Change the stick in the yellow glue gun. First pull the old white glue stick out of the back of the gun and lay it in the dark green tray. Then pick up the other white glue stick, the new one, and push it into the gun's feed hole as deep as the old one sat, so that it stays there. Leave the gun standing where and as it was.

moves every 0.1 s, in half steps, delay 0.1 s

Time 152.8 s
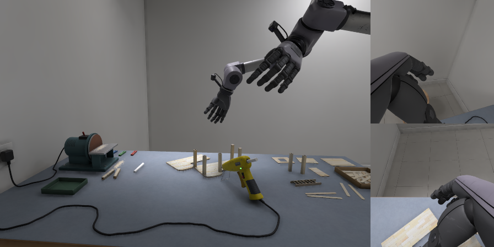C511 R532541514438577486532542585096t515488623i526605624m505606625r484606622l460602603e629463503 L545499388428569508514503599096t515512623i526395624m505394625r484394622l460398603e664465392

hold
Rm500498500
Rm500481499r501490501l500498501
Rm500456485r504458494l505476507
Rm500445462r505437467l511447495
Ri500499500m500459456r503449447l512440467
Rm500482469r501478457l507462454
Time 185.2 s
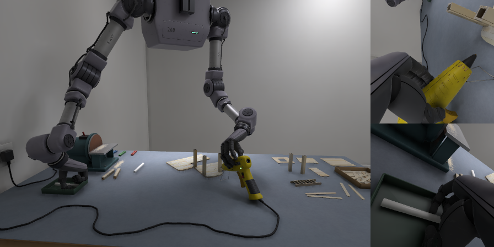C511 R395600444500600500543500590009t515528608i522562609m505544573r489540565l473537559e403494473 L549578443512580441596507528029t515476624i522432626m505432625r487433622l468435609e542509544

hold
Rl500500502
Rt500499501i500502501
R504490501500504500500t500499501
R509468505500512500500
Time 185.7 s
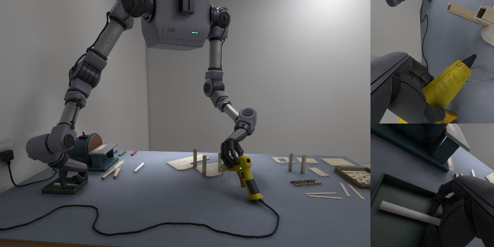C511 R395600444500600500543500590009t516529608i522563609m505544574r489540566l473537560e403494474 L549578443512580441596507528029t515476624i522432626m505432625r487433621l468435609e542509544

R519454512500520500500t500499500i500501500
R529456520500530500500
R539464523500536500500
R539472523501538498500
R539476523501538498500
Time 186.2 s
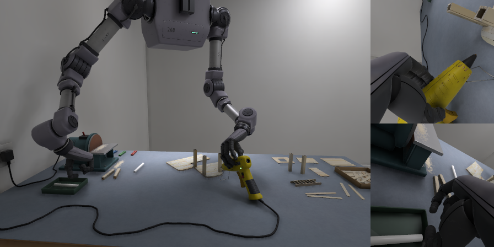C511 R401590448499600500561501579010t516529608i522564610m505544574r489540566l473537560e389486483 L549578443512580441596507528029t515476624i522432626m505432625r487433622l468435609e542509543

R539480523501538498500
R539482523501538498500
R537484522499538497500
R537486522498538499500t500499500i500501500 L500500500
R539488523500538500500
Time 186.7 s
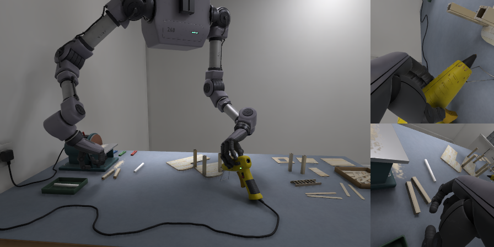C511 R411585454499600500585500553010t516528608i522564610m505544574r489540566l473537560e380477490 L549578443512580441596507528029t515476624i522432626m505432625r487433622l468435609e542509543

R539490521501538498500
R537490522499538497500
R539492523498538499500 Lt501471491i499517495r500503499l501501500
R539494523500536500500
R537494522500536500500
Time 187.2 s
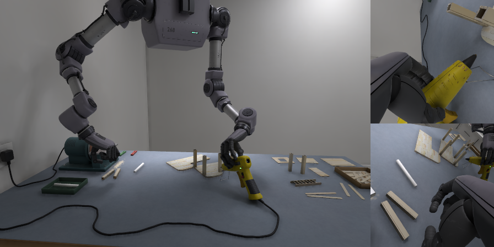C511 R422582460499600500598501518012t515528608i523565610m505544574r489540566l473537560e377472498 L549578444512580441596507528029t515476624i522432626m505432625r487432621l468435609e542509544

R537494522500538500500
R539494523498538499500t500499500i500501500 Li499516495r499502500
R539496523498538499500
R539498523500538500500t500499500
R537500522500536500500
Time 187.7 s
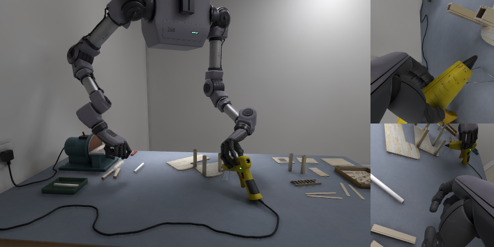C511 R432581466499600500598501482013t515527608i523566610m505544574r489540566l473537560e381472514 L549578444512580441596507528029t514477625i522432626m505432625r487432622l468435609e542509544

R537500522498536499500 Lt503470490i499516495r500503499
R539502523498538499500
R536508520500536500500 Lt503469489i499516495r499503499
R531514516500530500500 Lt503467489i499517495m500510497r499503499
R520512511500518500500
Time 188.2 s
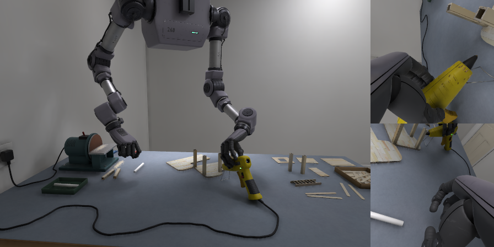C511 R442582472500600500587500451013t515527608i523566610m505544574r489540566l473537560e395476533 L549578444512580441596507528029t514477624i522432626m505432625r487432621l468435609e542509544

R509506505500508500500 Lt504467488i499518494r499503499
hold
Lt504469489i499517495m500509497r499502500
hold
hold
R503516511 Lt503468489r499503499
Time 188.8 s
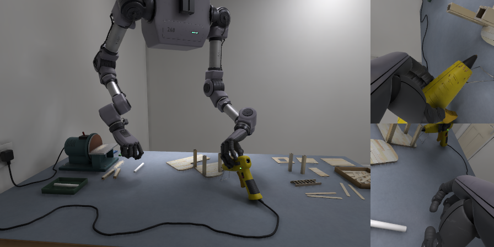C511 R444583473500600500584500446013t515527608i523566610m505544574r489540566l473537560e401478537 L549578443512580441596507528029t515476624i522432626m505432626r487432622l468435609e542509544

R507532525t500501500
R510542533498498499500i500499500
R508546534 Lt503469490i499517495r499502500
R506544527t500503499i500497499m500500499r500500499l500500499
R505540518t500501500i500499500m500500501r500500499l500501500 Lt503471490i499516495r499502500
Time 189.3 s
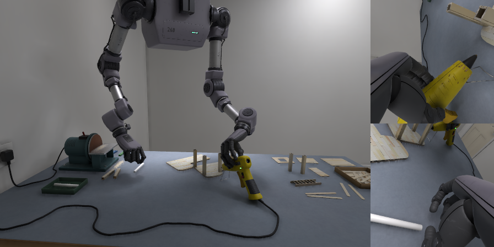C511 R445591479500600499585500447012t515528608i523566610m505544574r489540566l473537560e406481539 L549578443512580441596507528029t515476624i522432626m505432626r487432621l468435609e542509544

R503532509m500500501r500500499l500500501 Lt503471491i499516495r499503499
R501528504i500499501m500500501r500500501l500500501
R499526502t500503500i500495500r500500501 Lt503469490i499517495r499503499
R500524500t500504500m500500499
Rt500504500i500495500 Lt503470490i499516495r499502500
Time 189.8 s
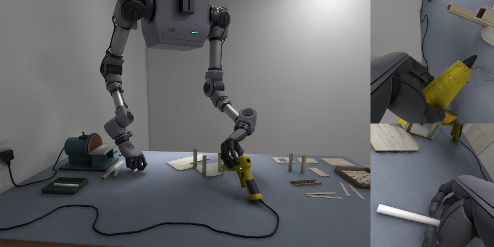C511 R446600482500600499585500447009t515529608i522563610m505544575r489540566l473538560e409485536 L549578444512580441596507528029t515477625i522432626m505432626r487432621l468435609e542509544

R500504500t500503500i500495500
hold
R499504502t500502501i500496501 Lt503469490i499517495r499503499
Rt500498500i500500501
Rt500501499i500498499m500500499r500500499l500500499
Rt501504498i500496497m500500497r500500497l500500497
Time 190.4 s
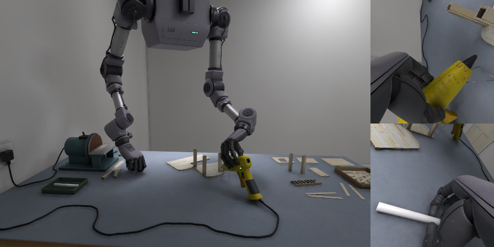C511 R446601482500600499585499447001t516534608i522556609m505544574r489540566l473538560e410486535 L549578443512580441596507528029t515477625i522432626m505432626r487432622l468435609e542509544

Rt501505498 Lt503470490i499516495r499502500
Rm500500497r500500497l500500497
Rt501505499i500495499m500500497r500500497l500500498
Rm500500497r500500497l500500498 Lt503469490i499517495r499503499
Rm500500497r500500497l500500498
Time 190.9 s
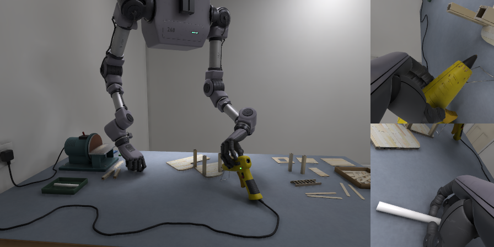C511 R446602482500600499585500447000t516534607i522555608m505544570r489540562l473538556e410486535 L549578443512580441596507528029t515477625i522432626m505432626r487432622l468435609e542509544

R500498500
R501476492t501506499i500495498m500500497r500501497l500501498
R504450480501498498500 Lt503471490i499516495r499502500
R508428461501496498500t501507498i500494497m500500497r500501498l500501498
R515416440499496497500
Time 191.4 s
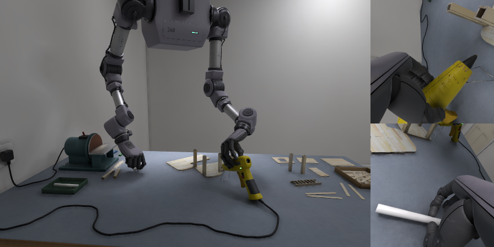C511 R447596480501600500585499447000t515535608i522555609m505544566r488541558l473538553e408484537 L549578444512580441596507528029t515477625i522432626m505432626r487432622l468435609e542509544

R521416429499496496500m500501498r500501499l500501498 Lt503468489i499517495r499503499
R525420424500494494500
R528422419500492494500
R532428420500492494500
R537430419501492492500
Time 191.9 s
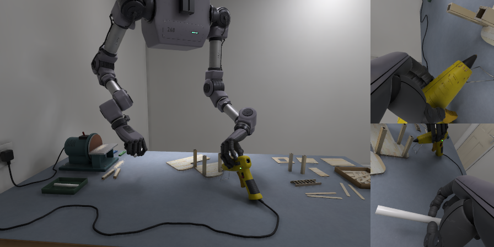C511 R452575461504600500588496452000t515535608i522555609m505545563r488542557l472540551e399481531 L549578444512580441596507528029t515476624i522432626m505432626r487432622l468435609e542509544

R539432418499492491500
R543436417499490491500
R549440419499490489500
R554442417498490487500
R557446422498488487500
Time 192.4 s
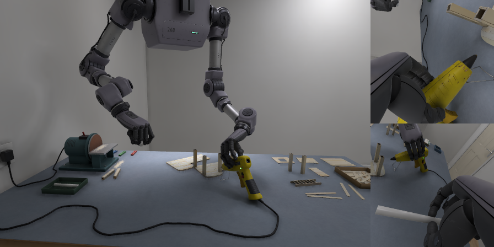C511 R462558442511599500591490459000t515535608i522555609m505545563r488542557l472540551e393486512 L549578444512580441596507528029t515476624i522432626m505432626r487432621l468435609e542509544

R562452423496488486500
R569454423496486486500
R573460429496486486500
R580462429495486484500
R587468433493484481500
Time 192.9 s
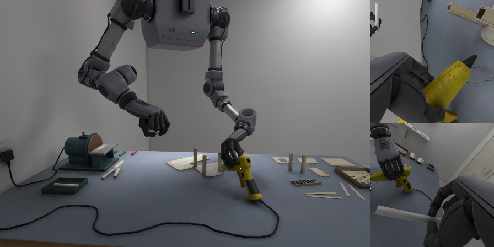C511 R479545421523597499593478470000t515535608i522555609m505545563r488542557l472540551e402496491 L549578444512580441596507528029t515476624i522432626m505432626r487432621l468435609e542509544

R589476440493484483500
R594484444492484480500
R600490450490484480500
R604496458490482480500
R605502467490482480500
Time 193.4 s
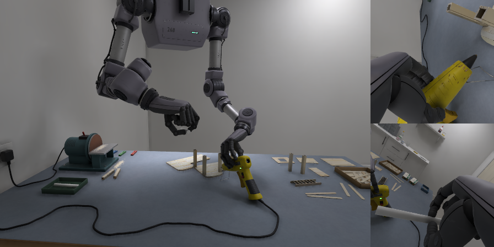C511 R506538403541591498590459487000t515535608i522555609m505545563r488542557l472540551e428506476 L549578443512580441596507528029t515476624i522432626m505432626r487432621l468435609e542509544

R607510476490484480500
R606518484490484480500
R607526493488484479500
R608532499488484479500
R602538510487486481500
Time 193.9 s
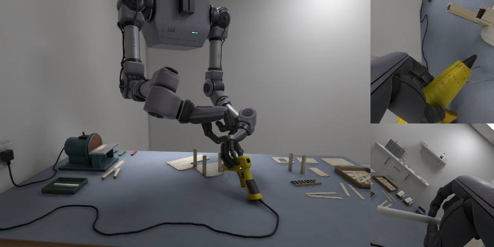C511 R536541397558581497581442506000t515535608i522555609m505545563r488542557l472540551e454505466 L549578443512580441596506528029t515476624i522432626m505432626r487432621l468435609e541509544

R598544517488486484500
R592550528488486484500
R583554535490488484500
R558552542493492489500
R531542541494496494500
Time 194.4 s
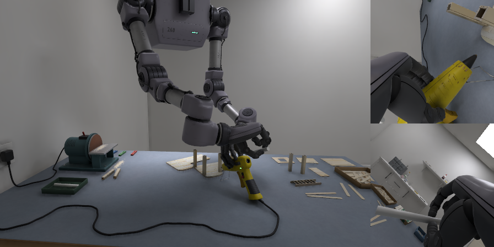C511 R563553402571570498569431523000t515535608i522555609m505545563r488542557l472540551e474496454 L549578443512580441596506528029t515476624i522432626m505432626r487432621l468435609e542509544

R510526528
R501510511500498500500
R500502500
hold
Lt504469489r499502500
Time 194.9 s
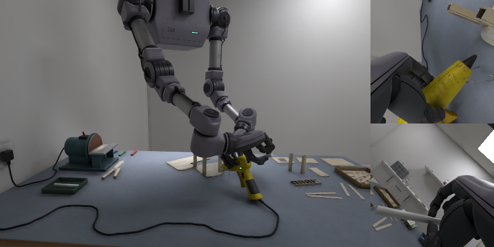C511 R567558408573568498566430526000t515535608i522555609m505545563r488542557l472540551e478493451 L549578443512580441596507528029t515476624i522432626m505432626r487432621l468435609e542509544

Lr499502500
R499502504 Lr499503500
R498504508 Lt503468489i499517495r499503499
R497506510 Li499518494r499503499
R499506508501500503500 Li499518494r499503499
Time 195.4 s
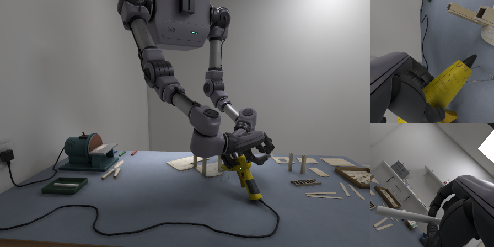C511 R567559409573568498566430526000t515535608i522555609m505545563r488542557l472540551e478494452 L549578443512580441596507528029t515476624i522432626m505432626r487432622l468435609e542509544

R498506508
R498504508
R496504507
R498504508
R497506510
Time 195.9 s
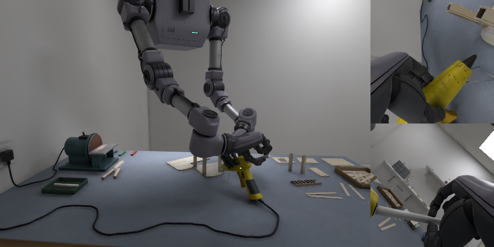C511 R566560411572569498567430526000t515535608i522555609m505545563r488542557l472540551e477496454 L549578443512580441596507528029t515476624i522432626m505432626r487433622l468435609e542509544

R498504508
R496504505
Ri499493496r500501499l500501500
hold
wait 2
R502498494
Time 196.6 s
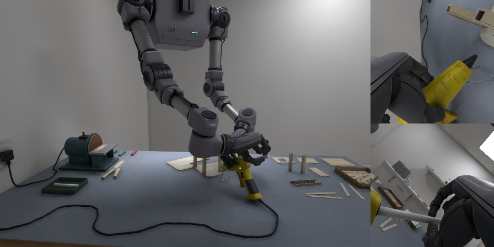C511 R565561412573569498567430526000t514536608i522555609m505545563r488543556l472540551e477496456 L548578444512580441596506528029t515476624i522432626m505432626r487432622l468435609e541509544

R506494487
R508488482
R508488482
R502496492
R499502502
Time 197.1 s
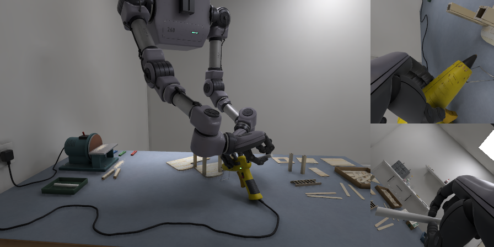C511 R567559409573569498567430526000t515535608i522554609m505545563r488543556l472541551e478494452 L549578443512580441596507528029t515476624i522432626m505432626r487432622l468435609e542509544

R498504506 Li499517495m500510497r499503499
Li499517495r499503499
Li499517495r499503500l500502500
Li499517495r499502500
R499500502 Lt503469489r499503500
R499500504 Lt503469490i499517495r499503499
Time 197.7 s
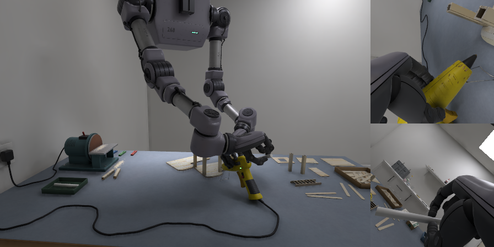C511 R567559409573569498567430526000t515535608i522554609m505545563r488543556l472541551e478494452 L549578443512580441596507528029t515476624i522432626m505432626r487432622l468436609e542509544

R500502506 Lt503470490i499517495r499503499
R500502506 Li499517495r499503499
R498504508 Li500516495m500509497r499503499
R495504509 Lt503471491i500516495r499502500
R495506509 Li500516495r499502500
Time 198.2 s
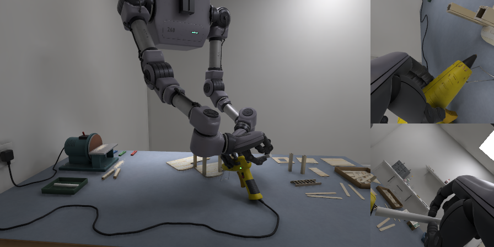C511 R566560411573569498567430526000t515535608i522554609m505545563r488543556l472541551e478495454 L549578443512580441596507528029t515477624i522432626m505432626r487433622l468436609e542509544

R498504508 Lt503472491i500515496r499502500
R496506507 Li500515496r499503499
Li500515496r499503499
R497504503502500501500t503506497 Lt503469490i499517495r499503499
Lt503468489i499517494r499503499l500502500
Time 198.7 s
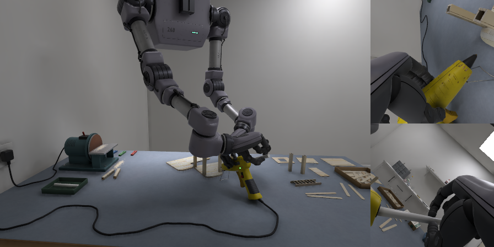C511 R566560412573569498567430526000t514536608i522555609m505545563r488543556l472541551e477497456 L548578444512580441596507528029t516476624i522432626m505432626r487433622l468436609e541509544

Li499518494m500510496r499503499
Li499517494r499503499
Lt503466488i499518494r499503499l500503499
R501498496 Lt503465487i499519494r499503500
R506494489 Lt503464486i499519494m500511496r499503500
R508490482 Li499520494r499503499l500501500
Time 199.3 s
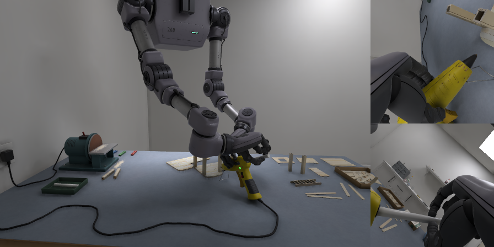C511 R566560412572569499567430525000t515536608i522555609m505545563r488543556l472541551e477496456 L548578444512580441596506528029t515476624i522432625m505432625r487433621l468436609e541509544

R509488480 Li499520494r499504499
R502496492 Li499520494r499504499
R499502504 Lt503466487i499519494r499503499l500502500
Lt503467488i499518494m500510496r499503499
Lt502469489i499517495m500509497r499503499
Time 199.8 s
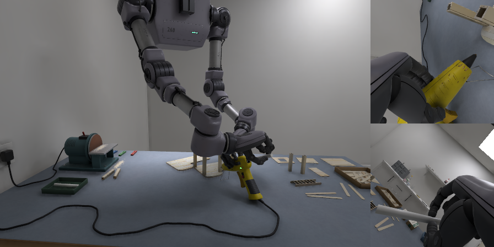C511 R567559410572569499567430525000t515535608i522555609m505545563r488543556l472541551e478494453 L549578443512580441596507528029t515476624i522432626m505432625r487433622l468436609e542509544

Lt502469490i499517495r499502500
Lt502470490i500517495r499502500
Li500516495r499502500
R501500503496498499500 Lt502471490i500516495r499503499
R501502504494496498500 Li500516495r499503499
R500504506496496501500 Li500516495r499503499
R498504508 Lt502470490i500516495r499502500
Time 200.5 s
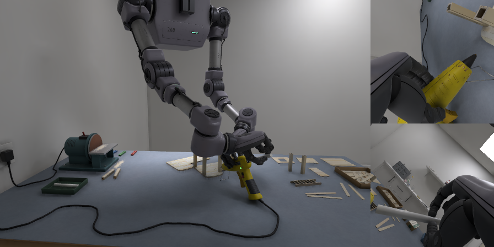C511 R567559410573568498566430528000t515535608i522555609m505545563r488543556l472541551e478494453 L549578443512580441596507528029t515476624i522432626m505432625r487433622l468436609e542509544

R497504510 Lt502469490i500517495r499502500
R496504507 Li500517495r499503499
R496504505 Li500517495r499503499
R496506507 Li500517495r499503499
Li500516495r499502500
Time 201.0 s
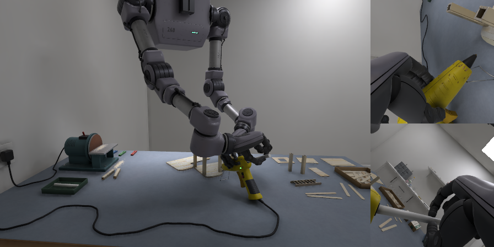C511 R566560412573569498566431529000t515535608i522555609m505545563r488543556l472541551e478496455 L549578444512580441596507528029t515477624i522432626m505432625r487433622l468436609e542509544

Li500516495r499502500
Li500517495r499503499l500502499
Lt502469489i500517495r499503499
Lt502468489i500517495r499503499
R499502502 Li500517495r499502500l500501500
R501498496 Lt502465487i499519494m500510496r499503499l500501500
R506494487 Li499519494r499503499l500501500
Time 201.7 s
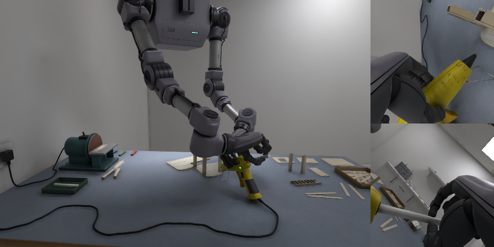C511 R566560412572569498566431529000t515535608i522555609m505545563r488543556l472541551e477496455 L548578444512580441596507528029t515476624i522432626m505432625r487433622l468436609e541509544

R508490482 Li499519494r499504499
R509488480 Lt503465487i499519494r499503499
R504494493 Li499519494r499503499l500502500
R499500504 Lt503466487i499519494m500510497r499503499l500502500
Lt503466488i499518494r499503500l500502500
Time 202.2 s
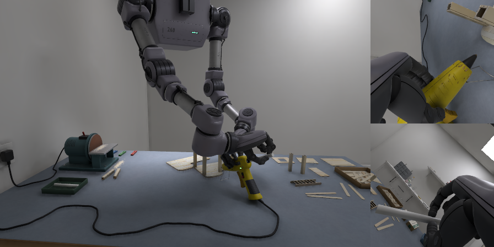C511 R567558409572569499566431529000t515535608i522555609m505545563r488543556l472541551e479493451 L549578443512580441596507528029t515476624i522432626m505432625r487432621l468436609e542509544

R499502502 Lt503467488i499518494r499503500l500502500
Li499518495r499503499
Lt503468489i500517495r499504499
Li500517495r499503499l500503499
R497502501501502498500 Lt502469489i500517495m500509497r499503499l500503499
R495504503 Lt502469490i500517495r499503499l500502500
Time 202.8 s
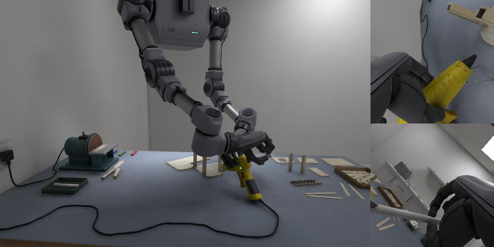C511 R567559410572569499566431529000t515535608i522555609m505545563r488543556l472541551e479494452 L549578444512580441596507528029t515476624i522432626m505432625r487433622l468436609e542509544

R492504504 Li500517495r499502500l499501500
R496504507 Li500517495r499502500l499501500
R498504508 Lt502470490i500516495r499503500l500502499
R498504508 Li500516495r499503499l500502500
R496504507 Li500516495r499503499l499502500
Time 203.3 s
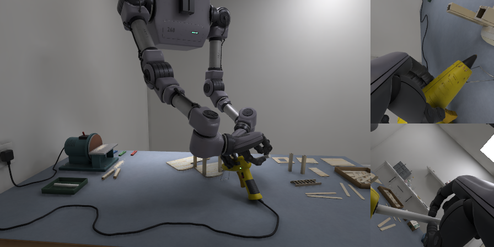C511 R566560411573568498566430528000t515535608i522555609m505545563r488543556l472541551e478495454 L549578443512580441596507528029t515476624i522432626m505432625r487432622l468436609e542509544

R495504509 Li500516495r499503499l499501500
Lt503469489i500517495r499503499l500502500
Li500517495r499503499l500502500
Li500517495r499503499l500502500
Li500517495r499503499l500503499
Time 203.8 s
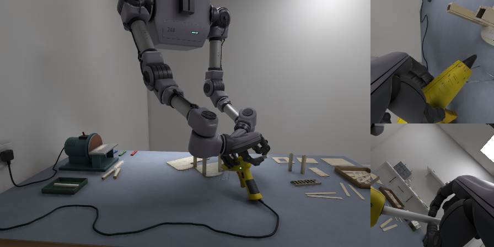C511 R565561413573568498566430528000t515535608i522555609m505545563r488543556l472541551e477496456 L549578443512580441596507528029t515476624i522432626m505432625r487433621l468436609e542509544

R500502500t502508497i499490494r500500501 Li500517495r499502500l500503499
R498506508t504516492i499484489m500500501r500499502l500499501 Li500517495r499502500l500502499
R494508513t505524485i498477481r500499501 Li500516495r499502500l499501500
R489512520 Li500517495r499503499l499501500
R489512520t505524486m500500499r500501499l500500499 Li500517495r499503499l499501500
R489512522 Li500517495r499503499l499502500
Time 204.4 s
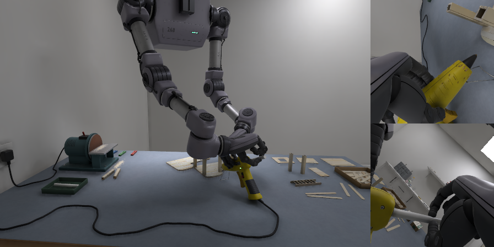C511 R564563415573568498566430528000t515537607i521554609m505545564r488542557l472540552e476498458 L549578443512580441596507528029t515476624i522432626m505432625r487432622l468436609e542509544

R491512522l500501499 Li500517495r499503499l499502500
R492512518 Li500517495r499503499l499502500
R493510515 Li500517495r499503499l499502500
R492508512 Li500517495r499503499l499502500
R493508510 Li500517495r499503499l499502499
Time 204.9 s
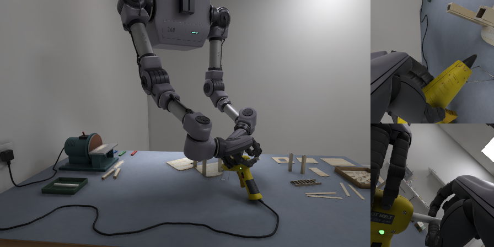C511 R562565420573568498566430528000t514537607i521554609m505545563r488543556l472540551e473500463 L549578443512580441596507528029t515476624i522432626m505432625r487432621l468436609e542509544

R495506509 Li500517495r499502500l499503499
R494508513 Li500517495r499502500l499502500
R493510517 Li500517495r499503499l499501500
R490512518 Li500517495r499503499l499502500
Li500517495r499503499l499502500
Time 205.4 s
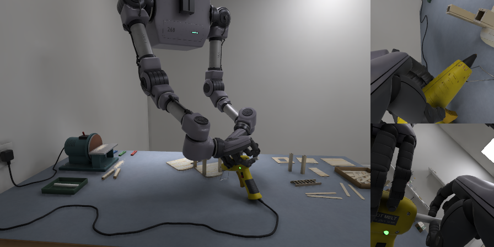C511 R561566422573568497566430528000t513538607i521554609m505545563r488543556l472540551e472501465 L548578444512580441596507528029t516476624i522432626m505432625r487432621l468435609e541509544

Rt508522487i498476480 Li500518495r499503499l499502500
R495510509 Lt502469489i500518495m500510497r499503499l499502500
Li500518495r499503499l499502499
Li500518495r499502500l499502499
Li500518495r499502500l499502500
R494510511 Lt501470490i500517495r499503500l499501500
R494510513 Li500517495r499503499l499501500
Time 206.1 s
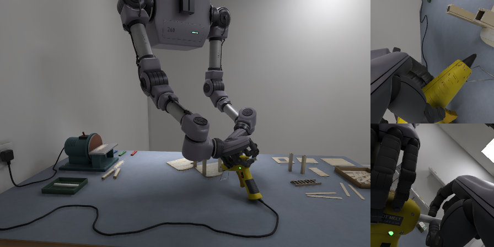C511 R560566423573568498566430528000t513538607i521554609m505545563r488543556l472540551e472502466 L548578444512580441596506528029t516476624i522431626m505431625r487432622l468435609e541509544

R493512515 Li500517495r499503499l499502500
R491514516 Li500517495r499503499l499502500
Li500517495r499503499l499502500
R495508509 Li500517495r499503499l500502500
R498506506 Li500517495r499503499l500502500
R500502500 Li500517495r499503499l500502500
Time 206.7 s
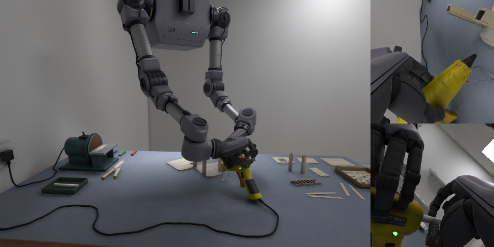C511 R560567423573568498566430528000t514538607i521554609m505545563r488543556l472540551e472502467 L548578444512580441596506528029t515476624i522431626m505431626r487432621l468435609e541509544

R501500496 Li500517495r499503500l500503499
R502498492500500500500 Li500517495r499503500l500503499
Li500517495r499503499l500502499
Li500517495r499504499l499502500
Rt508523486i499476479 Li500517495r499504499l499501500
